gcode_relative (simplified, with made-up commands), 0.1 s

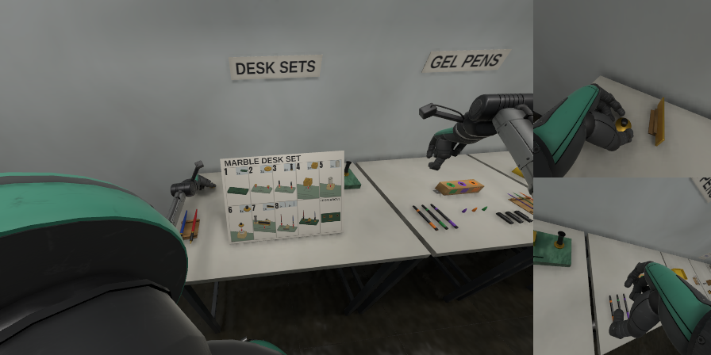R 728 -93 267, 0 -1 -100, 100 9 0, 26, tips 16 19 107, 16 76 108, 6 43 75, -10 40 66, -22 39 60. L 454 645 28, 70 -12 -70, -16 -99 0, 14, tips 15 -27 124, 15 -69 125, 7 -43 74, -10 -40 66, -22 -39 60. Base. Head 35 38. Camera 83 50 580, 63 45 -63, 57 -82 -2

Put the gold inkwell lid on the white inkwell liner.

T1 G91 G1 X0.0 Y0.0 Z0.0 A0.0 B0.0 C0.0 S26.8
T2 G91 G1 X0.0 Y0.0 Z0.0 A0.0 B0.0 C0.0 S9.3
T2 M100 (thumb) 0.1 -2.1 0.0
T2 M100 (index) 0.1 1.4 0.0
